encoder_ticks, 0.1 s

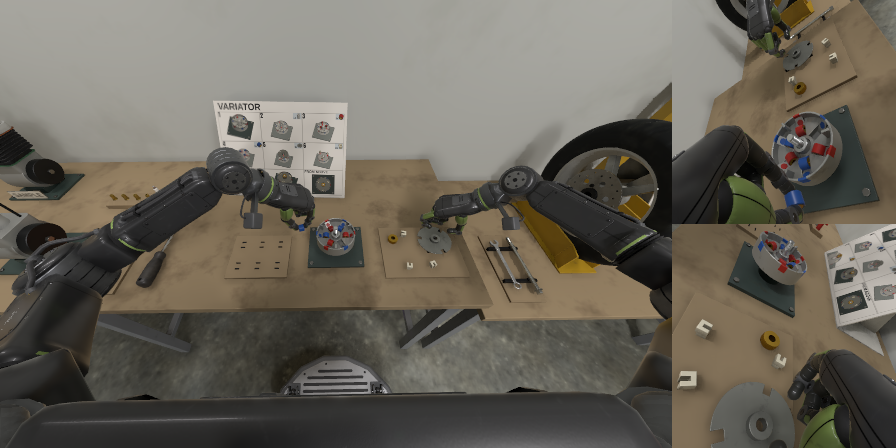R joints 58 63 -67 86 108 -61 -61, 481 -303 833, 0 0 -100, 32 95 1, 24, tips 16 20 106, 16 75 108, 6 44 75, -10 40 66, -21 39 60. L joints 57 41 -57 111 74 -70 -13, 451 80 907, 7 2 -100, -33 95 0, 3, tips 15 -33 124, 16 -57 126, 7 -45 63, -10 -41 57, -22 -41 52. Torso joints 390. Base. Head -1 51. Camera 98 -2 1353, 62 -1 -78, -2 -100 0
2706,2761,1288,3024,3279,1352,1359,24,16,20,106,16,75,108,6,44,75,-10,40,66,-21,39,60,2702,2512,1401,3306,2892,1249,1902,3,15,-33,124,16,-57,126,7,-45,63,-10,-41,57,-22,-41,52,390,0,0,2048,2038,2633

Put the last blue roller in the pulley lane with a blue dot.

2706,2761,1288,3024,3280,1352,1359,25,16,20,106,16,75,107,6,44,75,-11,40,66,-21,39,60,2716,2429,1371,3291,2827,1236,2041,0,17,-47,119,18,-43,121,7,-45,63,-11,-42,56,-22,-42,51,390,0,0,2048,2038,2633
